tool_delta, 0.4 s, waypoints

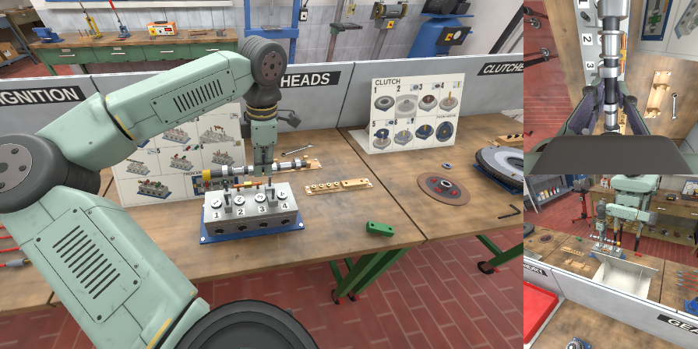R 1 347 389, 1 100 1, -16 0 99, 19. Base. Head -10 44. Camera 544, 0 69 72, 100 0 0

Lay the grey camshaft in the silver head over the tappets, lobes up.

R538482544501501499481 B500500500 E501500
